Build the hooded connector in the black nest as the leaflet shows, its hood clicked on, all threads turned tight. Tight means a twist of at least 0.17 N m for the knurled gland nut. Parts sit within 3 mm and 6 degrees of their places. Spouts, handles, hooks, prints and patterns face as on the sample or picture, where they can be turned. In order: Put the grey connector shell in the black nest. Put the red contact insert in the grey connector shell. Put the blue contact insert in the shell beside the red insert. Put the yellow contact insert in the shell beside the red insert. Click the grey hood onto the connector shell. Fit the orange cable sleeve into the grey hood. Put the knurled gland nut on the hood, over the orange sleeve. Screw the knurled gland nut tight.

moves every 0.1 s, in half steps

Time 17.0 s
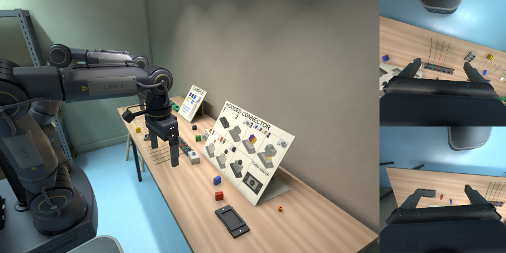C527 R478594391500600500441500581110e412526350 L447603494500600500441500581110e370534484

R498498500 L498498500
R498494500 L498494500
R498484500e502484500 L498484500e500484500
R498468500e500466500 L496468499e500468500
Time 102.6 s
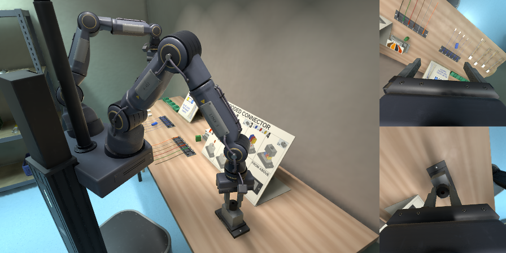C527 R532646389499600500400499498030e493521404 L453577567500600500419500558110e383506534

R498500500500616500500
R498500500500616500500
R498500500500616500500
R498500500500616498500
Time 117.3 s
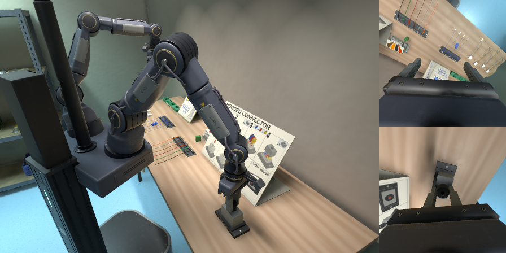C527 R532647389500600500430500428031e491522398 L453577567500600500419500558110e383506534

hold
hold
hold
R498498500500526500500
R498498500500554500500
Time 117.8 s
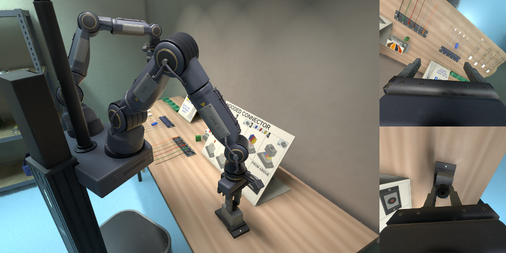C527 R532647389500600500422500438031e491522399 L453577567500600500419500558110e383506534

R498498500500582500500
R498498500500602500500
R498498500500612500500
R498498500500614500500
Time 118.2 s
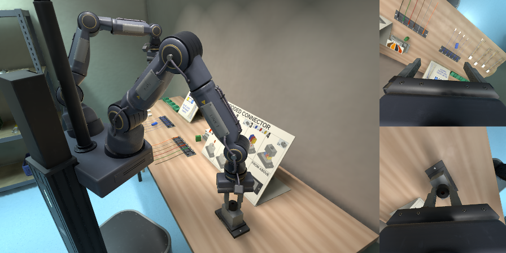C527 R532647389499600500400499509031e494521403 L453577567500600500419500558110e383506534

R498498500500612500500
R498498500500612498500
R498498500500614498500
R498498500500612500500
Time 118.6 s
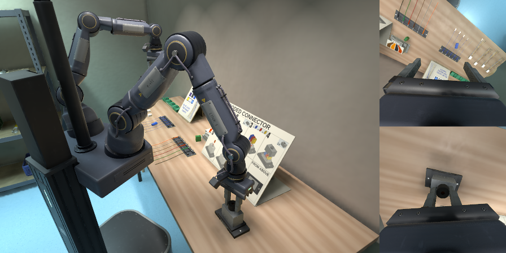C527 R531647389500600500440500580031e496521409 L453577567500600500419500558110e383506534

R500498500500614500500
R500498500500612500500
R500498500500614498500
R500498498498612498500
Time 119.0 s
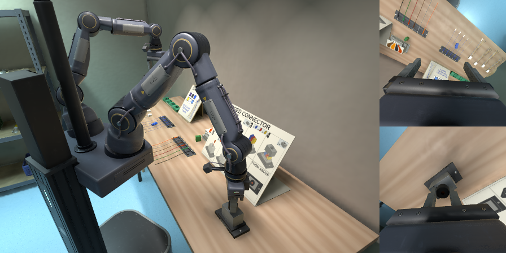C527 R531647389499600500520500598031e500522414 L453577567500600500419500558110e383506534

R500498498498614498500e518506535
R500500498498612498500
R498500498498614498500
R499498496498612498500
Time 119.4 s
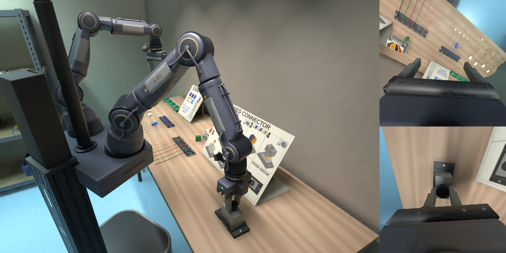C527 R532647389499600501586500551031e503523421 L453577567500600500419500558110e383506534

R499498496498614500500
R499498496498614500500
R499500496498612500500
R497500496498612500500
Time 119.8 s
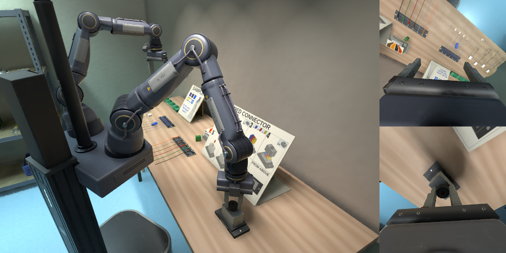C527 R532647389499600501595501470031e507526428 L453577567500600500419500558110e383506534

R497500496496614499500
R496500497496614499500
R497498496498614500500
R497498496498614500500
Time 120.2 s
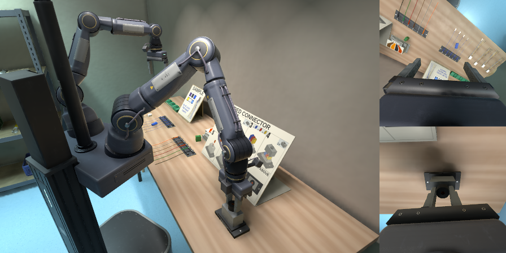C527 R532647389500600501541501409031e510529435 L453577567500600500419500558110e383506534

R496498497498614500500
R496500497498614500500
R496500497498614500500
R496498497500610500500
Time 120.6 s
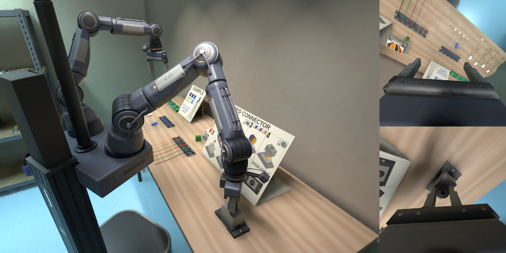C527 R532647389500600500458500409031e513534442 L453577567500600500419500558110e383506534

R498498500500590500500
R498498500500566500500
R498498500498538500500
hold
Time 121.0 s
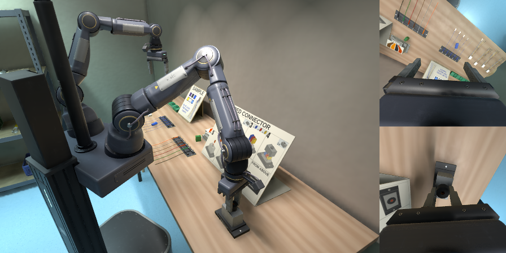C527 R532647389500600500425500434031e515537446 L453577567500600500419500558110e383506534

R498498500500502500500
hold
hold
R496498499500500500510
Re501506506
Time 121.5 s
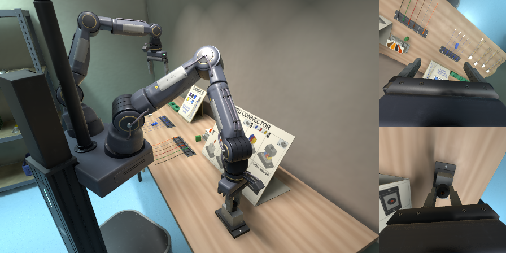C527 R532647389499600500425500434031e515538446 L453577567500600500419500558110e383506534

hold
R498498500
hold
hold
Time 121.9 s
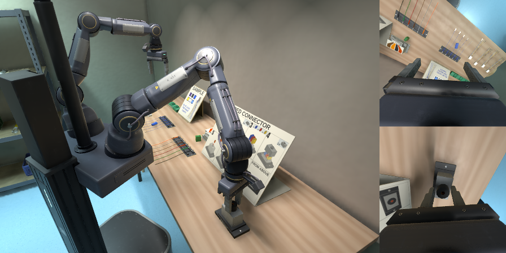C527 R532647389500600500425500434041e515538446 L453576567500600500419500558110e383507534

R498498500500496500500
R498498500500474500500
R498498500500448498500
R496498499500418498500
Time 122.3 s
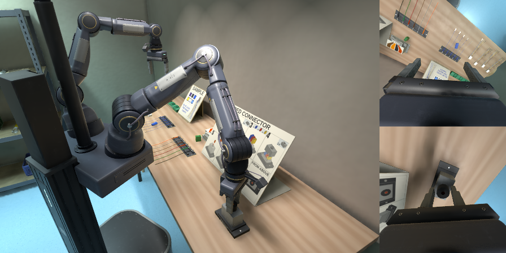C527 R532647389500600500446500416041e514537445 L453577567500600500419500558110e383507534

R496498499500398500500
R498498500500388500500
R498498500500384500500
R498498500500388500500
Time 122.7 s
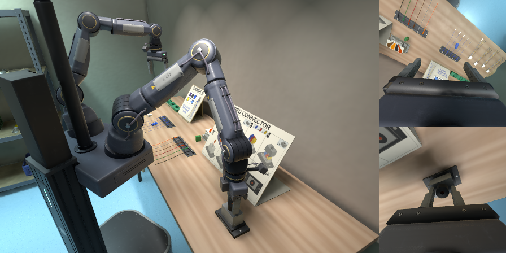C527 R532647389500600500525500403041e511531438 L453577567500600500419500558110e383507534

R498498500500388500500
R498498500500386500500
R498498500500384500500
R498498500500388500500
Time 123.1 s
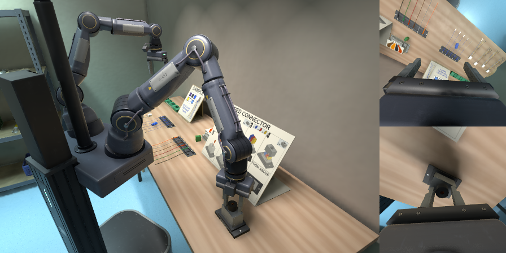C527 R532647389500600500589500455041e508527431 L453577567500600500419500558110e383507534

R496498497500388500500
R496498499502386500500
R498498500502384500500
R498498500500386500500
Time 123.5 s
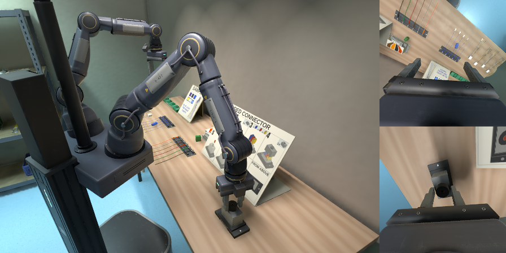C527 R532647389500600500593500538041e504524424 L453577567500600500419500558110e383507534

R498498500500388500500
R498498500500386500500
R498498500500386500500
R496498499500386500500
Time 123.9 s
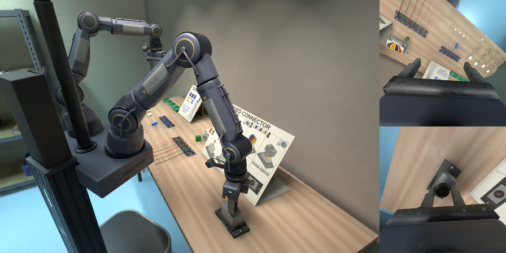C527 R532647389500600500533500594041e501522417 L453577567500600500419500558110e383507534

R496498499500386500500
R498498500500384500500
R498498500500388500500
R498498500500386500500
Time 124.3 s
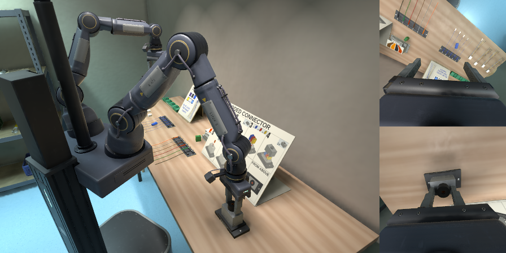C527 R532647389500600500451500587041e498521411 L453577567500600500419500558110e383507534

R498498500500386500500
R498498500500386500500
R498498500500386500500
R496498499502386500500
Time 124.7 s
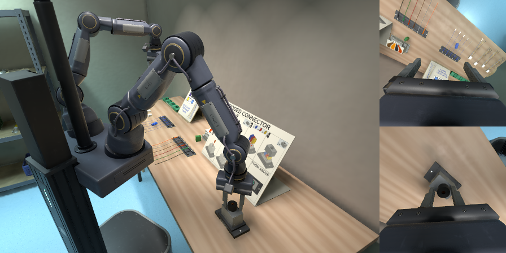C527 R532647389500600500402500519041e495521405 L453577567500600500419500558110e383507534

R496500499502386500500
R498500500500388500500
R498498500500392500481
R498498500500410498500
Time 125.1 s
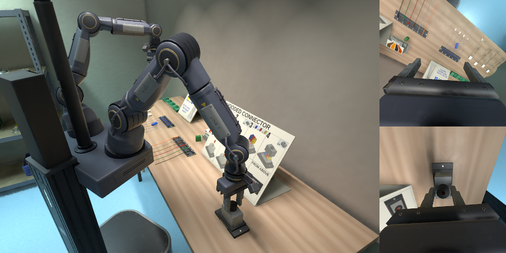C527 R532647389500600500418500443041e492522400 L453577567500600500419500558110e383507534

R496498499500438498500
R498498502500468500500
R498498500
R498498500500498500500
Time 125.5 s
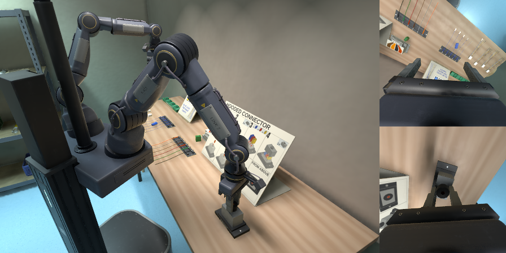C527 R532647389500600500432500427031e491522398 L453577567500600500419500558110e383507534

hold
hold
hold
R498498500500526500500
R498498500500554500500
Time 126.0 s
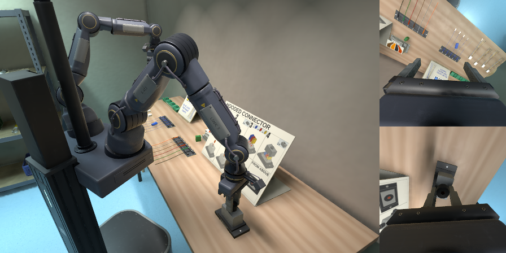C527 R532647389500600500427500432031e491522398 L453577567500600500419500558110e383507534

R498498500500582500500
R498498500500604500500
R498498500500614500500
R498498500500614498500e518498533
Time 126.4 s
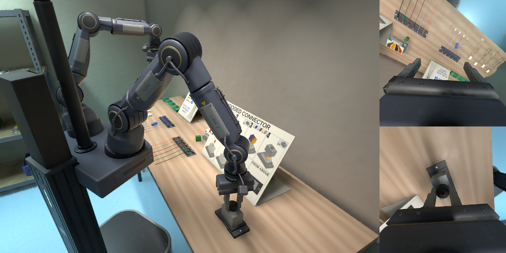C527 R532647389499600500400499496031e494522403 L453577567500600500419500558110e383507534

R498498500500614498500
R500498500500614500500
R500498500500614500500
R498498500500612500500
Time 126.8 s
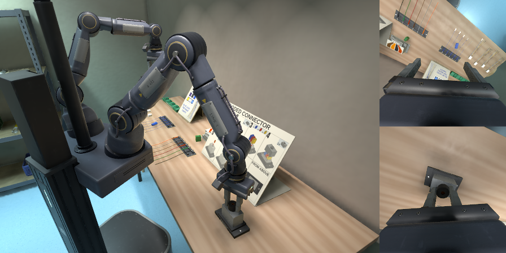C527 R532647389499600500432499573031e497522410 L453577567500600500419500558110e383507534

R498498500500612498500
R498500498498616498500
R500498498498614500500
R500498498500612500500
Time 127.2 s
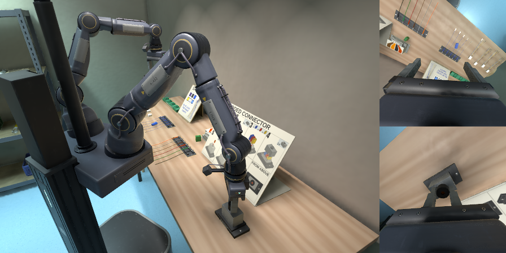C527 R531648389499600500509500600031e500522416 L453577567500600500419500558110e383507534

R500498498500614498500
R498500498498616498500
R498500498498614500500
R498500498498612500500
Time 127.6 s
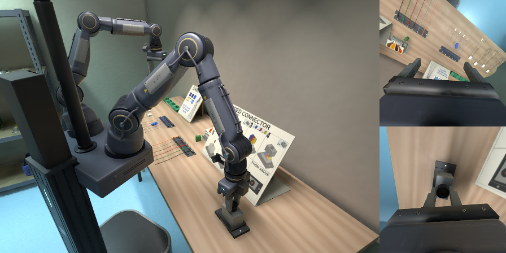C527 R532648389499600501580500560031e503524422 L453577567500600500419500558110e383507534

R499500496498616500500
R498498500500480500500
hold
hold
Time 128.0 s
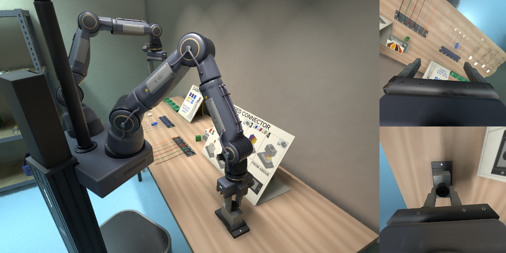C527 R532648389499600500587501550031e504524423 L453577567500600500419500558110e383507534

R496498503502496500500
hold
R496498503502500500500
R496498503502508500500
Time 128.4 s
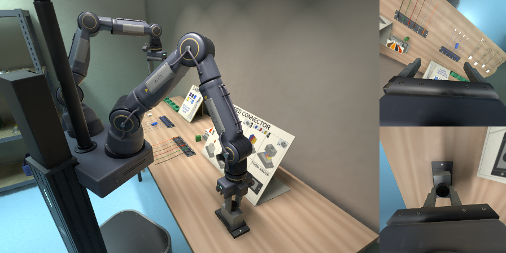C527 R532648389500600500587500550031e504524423 L453577567500600500419500558110e383507534

R496498503502514500500
R497498504502518500500
R496498503504520501500
R496498503504522501500
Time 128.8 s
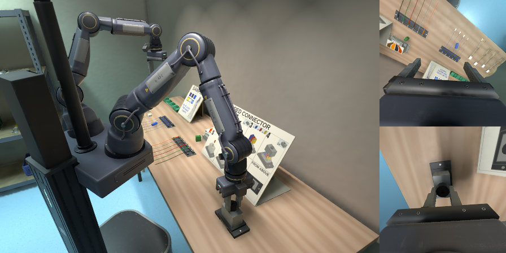C527 R532648389500600500592500539031e504524424 L453577567500600500419500558110e383507534

R496498503502522500500
R496498503502522500500
R496498503504520501500
R497498504504516501500
